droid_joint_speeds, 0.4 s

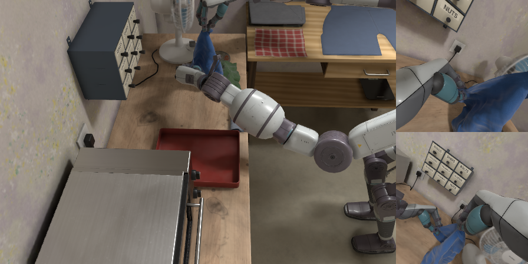R joints 94 43 -49 99 43 -69 34, 897 -199 1132, 33 5 -94, 93 17 34, 0, tips 21 51 153, 30 63 155, 5 59 154. L joints 77 6 -33 66 60 -43 42, 961 -150 969, 1 -90 -44, -100 0 0, 0, tips 20 -47 154, 31 -62 155, 6 -60 155. Torso joints 438. Base. Camera 791 1004 1855, 9 -67 -74, -100 -9 -4

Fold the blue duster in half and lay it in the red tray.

[0.00, 0.00, 0.00, 0.00, 0.00, 0.00, 0.00, 1.00, 0.000, 0.000, 0.000, 0.000, 0.000, 0.000, 0.000, 0.000, 0.000, 0.06, 0.15, -0.09, 0.21, -0.17, -0.19, 0.07, 1.00, 0.000, 0.000, 0.000, 0.000, 0.000, 0.000, 0.000, 0.000, 0.000, -0.001, 0.000, 0.000, 0.000]
